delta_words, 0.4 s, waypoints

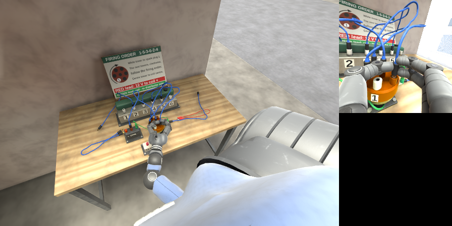R -58 768 581, 7 0 100, 99 -9 -7, 5, tips 0 -15 158, 15 10 159, -15 15 160. Base. Head -38 50. Camera 900, 0 77 64, 100 0 0

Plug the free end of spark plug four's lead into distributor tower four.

R down 6 close 5t500518489i500486492m500484492 B500500500
